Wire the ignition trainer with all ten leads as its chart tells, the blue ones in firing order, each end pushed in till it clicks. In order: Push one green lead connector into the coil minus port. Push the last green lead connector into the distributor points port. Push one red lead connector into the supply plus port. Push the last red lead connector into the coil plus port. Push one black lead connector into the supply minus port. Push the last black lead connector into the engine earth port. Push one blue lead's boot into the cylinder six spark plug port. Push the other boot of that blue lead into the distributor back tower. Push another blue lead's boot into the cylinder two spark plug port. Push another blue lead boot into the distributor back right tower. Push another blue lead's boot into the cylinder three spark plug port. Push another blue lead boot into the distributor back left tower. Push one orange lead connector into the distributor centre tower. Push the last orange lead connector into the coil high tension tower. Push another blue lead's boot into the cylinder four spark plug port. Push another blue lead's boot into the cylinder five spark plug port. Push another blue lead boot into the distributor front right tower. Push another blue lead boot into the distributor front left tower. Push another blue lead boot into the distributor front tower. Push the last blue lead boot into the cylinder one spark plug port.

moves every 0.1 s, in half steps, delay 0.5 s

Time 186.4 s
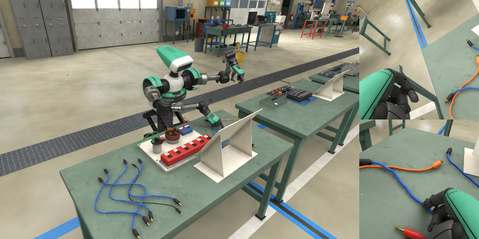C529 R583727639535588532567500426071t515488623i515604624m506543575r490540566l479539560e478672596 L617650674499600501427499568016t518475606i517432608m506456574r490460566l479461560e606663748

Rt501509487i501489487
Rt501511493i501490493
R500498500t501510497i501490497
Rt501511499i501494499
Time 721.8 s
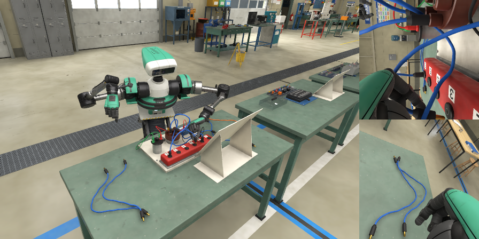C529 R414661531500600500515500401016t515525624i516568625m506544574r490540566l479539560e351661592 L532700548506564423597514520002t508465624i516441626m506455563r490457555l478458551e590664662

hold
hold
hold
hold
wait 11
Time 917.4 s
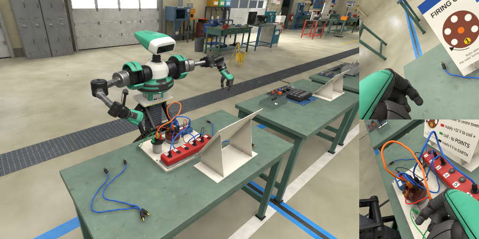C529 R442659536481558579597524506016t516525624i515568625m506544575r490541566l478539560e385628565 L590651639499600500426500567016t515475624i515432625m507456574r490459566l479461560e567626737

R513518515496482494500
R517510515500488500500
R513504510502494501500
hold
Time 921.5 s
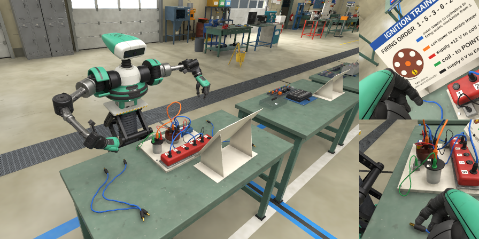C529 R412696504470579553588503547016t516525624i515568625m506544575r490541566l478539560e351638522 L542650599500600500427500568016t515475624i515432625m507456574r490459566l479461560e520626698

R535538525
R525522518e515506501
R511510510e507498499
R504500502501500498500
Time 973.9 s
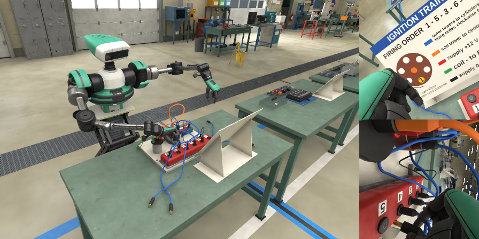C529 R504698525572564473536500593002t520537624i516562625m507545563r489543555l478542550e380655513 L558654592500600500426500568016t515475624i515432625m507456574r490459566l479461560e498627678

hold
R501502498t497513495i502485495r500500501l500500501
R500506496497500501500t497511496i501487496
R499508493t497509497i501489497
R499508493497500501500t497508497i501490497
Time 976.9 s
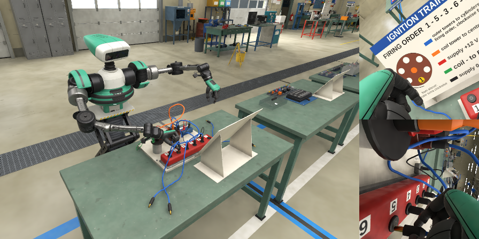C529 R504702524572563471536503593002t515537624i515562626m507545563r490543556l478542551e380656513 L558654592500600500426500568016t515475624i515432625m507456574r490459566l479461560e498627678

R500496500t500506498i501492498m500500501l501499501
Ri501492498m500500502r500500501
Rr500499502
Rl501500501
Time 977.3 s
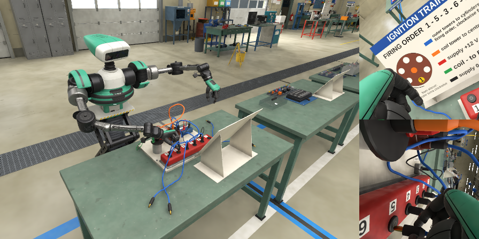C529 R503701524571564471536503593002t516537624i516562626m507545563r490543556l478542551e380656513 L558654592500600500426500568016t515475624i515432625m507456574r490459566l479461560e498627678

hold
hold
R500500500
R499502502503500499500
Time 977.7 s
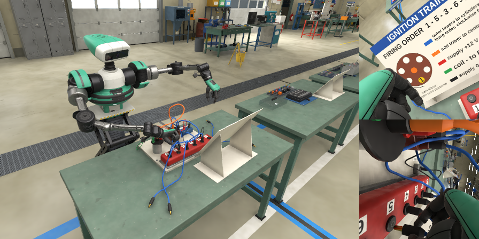C529 R503701524571564471536503593003t516536624i515562626m507545564r490543557l478541552e380655513 L558654592500600500426500568016t515475624i515432625m507456574r490459566l479461560e498627678

R498504504505500498500
R499506502m500500501l500500501
R500506500
R499506502
R499506502
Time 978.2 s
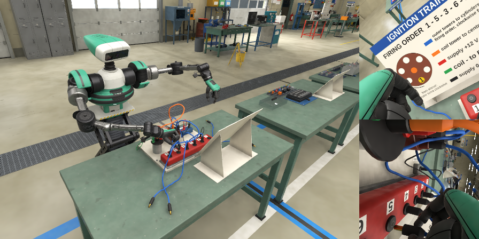C529 R503701524571564471536502593003t516536624i515562626m507545565r490542558l479541552e380656513 L558654592500600500426500568016t515475624i515432625m507456574r490459566l479461560e498627678

R500506500
R499504497
R500502496
R500502496
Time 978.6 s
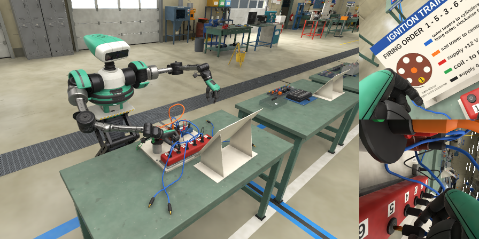C529 R503702525571564472536500593003t516536624i515562626m507545565r490542558l478541553e380657514 L558654592500600500426500568016t515475624i515432625m507456574r490459566l479461560e498627678

R501504498i501491497
R501508498t500508498i501490497l501500499
R499508497t501509498i502488497m500500499r500501499
R499510497t501511497i502487496m500500498r500501498l500500498
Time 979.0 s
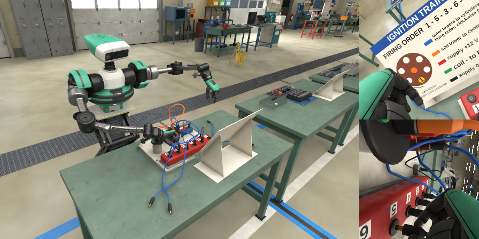C529 R503703525571564472536500593002t516536624i515563626m507545565r490542558l478541553e380658514 L558654592500600500426500568016t515475624i515432625m507456574r490459566l479461560e498627678

R499512497t501512496i502486496
Rt502513496i503484495
hold
Rt502512496m499500499l500501500
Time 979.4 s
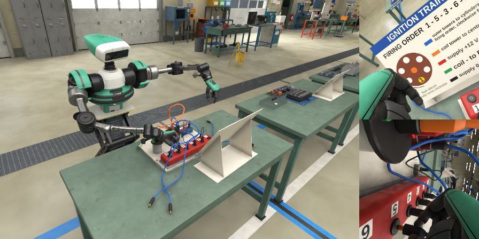C529 R503704524572564473536500593002t515536624i515562626m507545565r490542558l478541553e380658514 L558654592500600500426500568016t515475624i515432625m507456574r490459566l479461560e498627678

Ri502485495
hold
hold
hold
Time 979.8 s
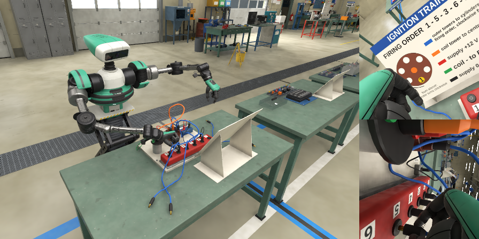C529 R503704525572564473536500593002t515537624i515562626m507545564r490543557l478541551e380659514 L558654592500600500426500568016t515475624i515432625m507456574r490459566l479461560e498627678

hold
Rt503523491i505475490m500500501l501499500
Rt504534483i507464482
R501506498500504500500t505535481i508463480l501500500
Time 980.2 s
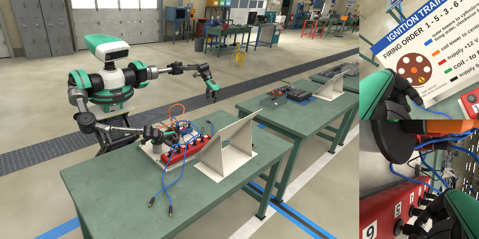C529 R503705524572564473536500593002t515537624i515562626m506545563r490543556l478542551e380659515 L558654592500600500426500568016t515475624i515432625m507456574r490459566l479461560e498627678

R500508500500510500500t505535481
R500508500500514500500m500501499
R499510502500516500500
R501514503501516503500
R501514503501516503500e508474493
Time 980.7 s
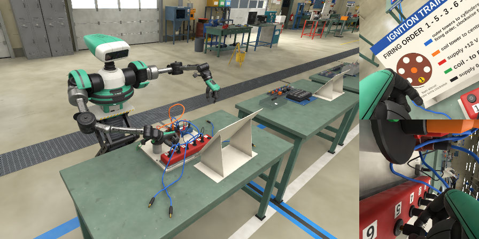C529 R503705524572564472536500593000t515538624i515562626m506544563r490543556l478541551e380659514 L558654592500600500426500568016t515475624i515432625m507456574r490459566l479461560e498627678

R500516500501508503500e506480496
R499518497499496502500e504498502
R498520495499488502500e502514505
R499522493501484503500e502524510
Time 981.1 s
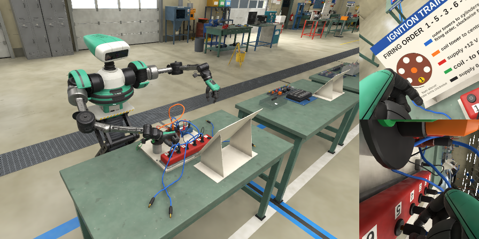C529 R503705524569564465546500589000t515539624i515562626m506545563r490543556l478542551e380656513 L558654592500600500426500568016t515475624i515432625m507456574r490459566l479461560e498627678

R499522493500484504500
R501524494498484504500
R501524494499488502500
R500526496
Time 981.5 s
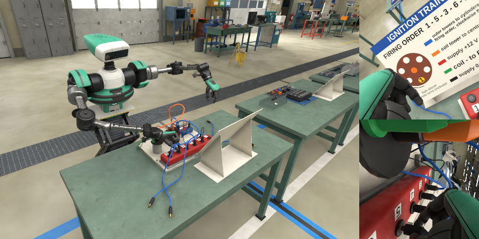C529 R503705525568563463548500588000t514539624i515562626m506545562r490543556l478542551e380654512 L558654592500600500426500568016t515475624i515432625m507456574r490459566l479461560e498627678

R500528496500498504500
R500530496
hold
hold
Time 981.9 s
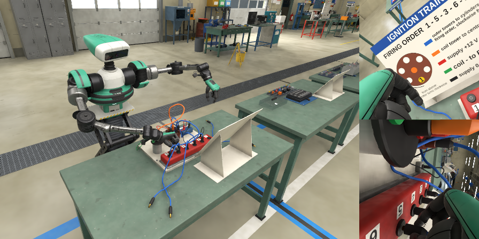C529 R503706524572563471537499593000t514539624i515562626m506545562r490543556l478542551e380658514 L558654592500600500426500568016t515475624i515432625m507456574r490459566l479461560e498627678

R500530496501504503500
R500532496504510502500
R500534496504514502500
R500534496504514502500
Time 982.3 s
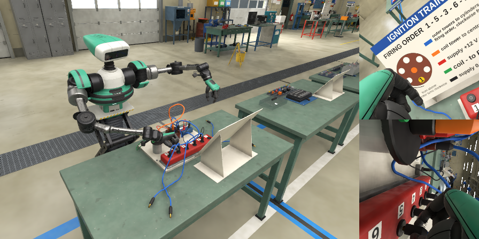C529 R503706524573563473536499593000t513539624i515562626m506545562r490543556l478542551e380659515 L557653592500600500426500568016t515475624i515432625m507456574r490459566l479461560e498627678

R500534496505514503500
R500534496505512504500
hold
hold
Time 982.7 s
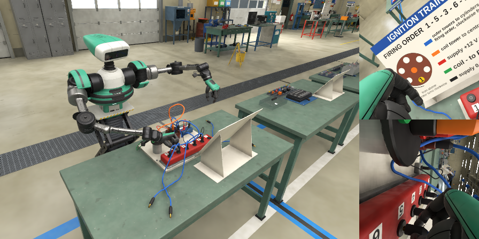C529 R503706524573562471540496591000t513539623i515563626m506545562r490543556l478542551e379658514 L557653592500600500426500568016t515475624i515432625m507456574r490459566l479461560e498627678

hold
R502534492500496504500
R501534489503490504500
R501534489505488504500
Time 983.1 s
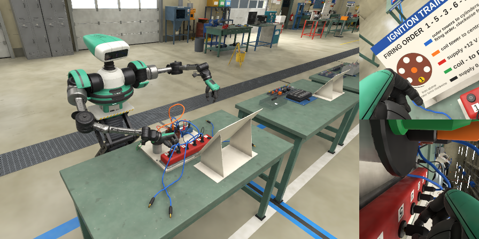C529 R503707524571562466548493587000t511540623i515563626m506545562r490543556l478542551e378657513 L557653592500600500426500568016t515475624i515432625m507456574r490459566l479461560e498627678

R501534487505488504500
R501528487505486504500
R503530488503488504500
R502528490501492503500
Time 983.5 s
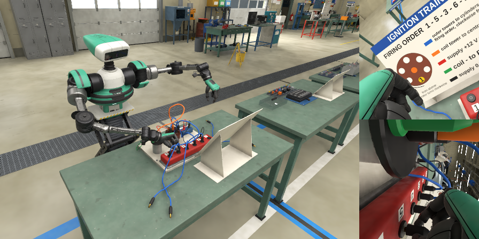C529 R503707524571562467547492588000t511540623i515563626m506545562r490543556l478542551e378658513 L557653592500600500426500568016t515475624i515432625m507456574r490459566l479461560e498627678

Rt508531484i508460480
hold
R503528495
R503526495t507524489i506468487 Lt500503500i500497500
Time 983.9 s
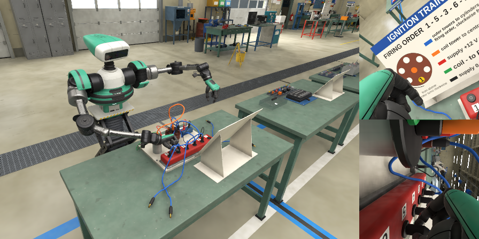C529 R503708524575563478537488592000t511541622i515564626m506545562r490543556l478542551e379665517 L557653592500600500426500568016t515475624i515432625m507456574r490459566l479461560e498627678

R503516495t503508497i502488497e504492497
R498506495t500499500i500501500
R481494498t500499500i500501500
R459480503t500498500i500501500
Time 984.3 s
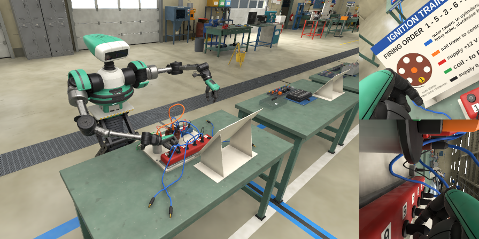C529 R503708524576562480535487593000t510542622i515565626m506545562r490543556l478542551e379665518 L557653592500600500426500568016t515475624i515432625m507456574r490459566l479461560e498627678

R432458503t500497500i500500499
R411444500t501491501i500503500m500500502r500499502l500499501 L494494499
R406442489t502488501i500503499m500500504l501498503e409458459 L486482491498496499500
R410444480502502501500t503489502i500500499m500499505r500498506l500498505 L478468481496488498500
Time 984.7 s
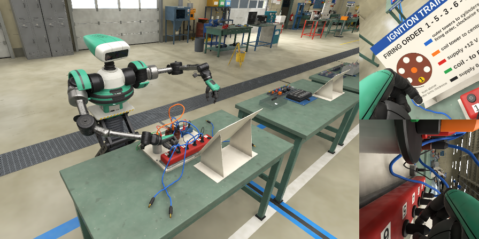C529 R502708524575563480535488593001t510541622i514568627m506545562r490543556l478542551e378664516 L558654592500600500426500568020t515478624i515429625m507456574r490459566l479461560e498627678

R412446472502504501500t503493501m500498508r500500504l500499505 L468460469495478497500
R411450465502504501500i500498500m500499505r500499503l500499503 L459456461491468496500
R411452458502504501500m500501504r500500502 L452458457488462497500
R410456456502504501500t501499500m500500502r500500502l501500502e411470502 L449464454488460497500
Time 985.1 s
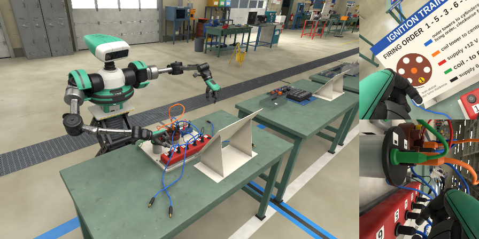C529 R485697523575563479536489593010t511533623i515570626m506545564r490542558l478541552e360657506 L557652591500600499426500567020t515478624i515429625m507456574r490459566l479461560e498626678

R409460453499504502500m500500502r500500502 L450470452490462498500
R410462451499504502500m500500502r500500502 L448472447490462498500
R410464451m500500502l500500501 L445476443490464498500
R410466451502502501500r500499501 L440478439491466496500e515472430
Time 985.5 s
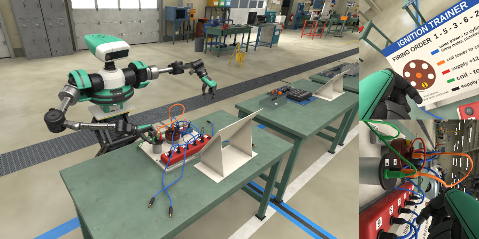C529 R466686515574563477539488591015t514526624i515569625m506544571r490541563l478539557e340650504 L549643583503600493413506549020t515478624i515429625m507456574r490459566l479461560e500625675

R411466449r500499501 L438480435493470497500
R409466448500502500500 L439482433492474498500
R409468448 L444488440494482499500
R411468449 L451490448496488498500
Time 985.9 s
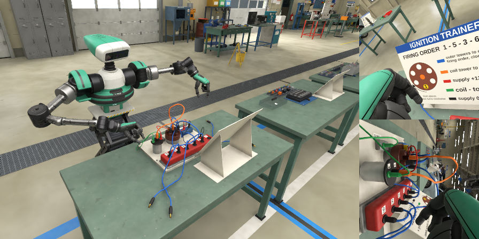C529 R446678505573564474542489590015t515526624i515569625m506544573r490541565l479539559e321644507 L538637571509599487403511522020t515478624i515429625m507456574r490459566l479461560e504622664

R421470456 L465494461
R433476464 L476496476
R451482473 L490498489
R467488480
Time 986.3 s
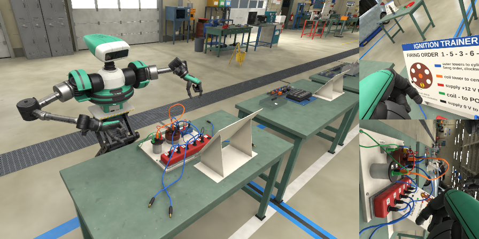C529 R427671494572564473543488589015t515526624i515569625m506543574r490540566l479539559e306638514 L525633558514598483401515503020t515478624i515429625m507456574r490459566l479461560e506617647

R485494491 L500500500
R495498497
hold
hold
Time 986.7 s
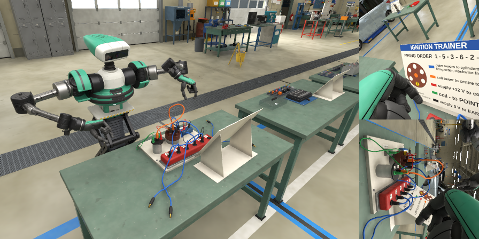C529 R412666486572564474543488590015t515526624i515569625m506543574r490540566l479539559e299633519 L520632551515597483401515500020t515478624i515429625m507456574r490459566l479461560e506615639

B500500499
B500501493
B499502481
B499503468
B499504456
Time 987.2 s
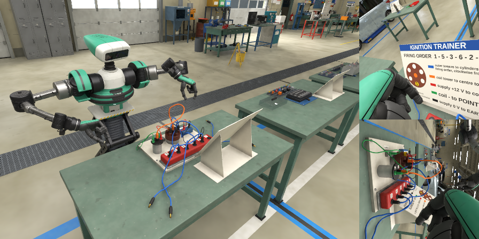C529 R410665485572564474543488590015t515526624i515569625m506543574r490540566l479539559e298632520 L520632551515597483401515500020t515478624i515429625m507456574r490459566l479461560e506615639

B499505444
B498506435
B498507429
B498507425
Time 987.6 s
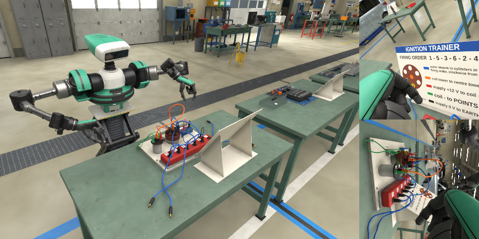C529 R405665484571564471546488588015t515526624i515569625m506543574r490540566l479539559e296632523 L518632547514597482401515504020t515478624i515429625m507456574r490459566l479461560e506615636

B498507424
B498507426
L500500500 B498506430
B499505436
